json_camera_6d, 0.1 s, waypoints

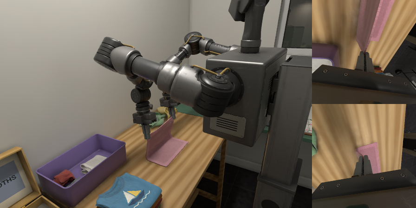R 100 76 1196, 21 94 26, 81 -2 -59, 3. L -43 160 1002, 14 98 16, 81 -2 -59, 3. Base. Camera 662, -4 -93 -37
{"right": {"position": [0.100, 0.076, 1.196], "rotation": [0.551, -0.330, 0.766, 0.808, -0.018, -0.589], "gripper": 0.003}, "left": {"position": [-0.043, 0.160, 1.002], "rotation": [0.573, -0.214, 0.791, 0.807, -0.017, -0.590], "gripper": 0.003}, "base": [0.000, 0.000, 0.000]}

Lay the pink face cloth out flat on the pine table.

{"right": {"position": [0.071, 0.107, 1.230], "rotation": [0.551, -0.328, 0.767, 0.806, -0.028, -0.591], "gripper": 0.004}, "left": {"position": [-0.071, 0.190, 1.036], "rotation": [0.577, -0.207, 0.790, 0.806, -0.013, -0.592], "gripper": 0.004}, "base": [0.000, 0.000, 0.000]}
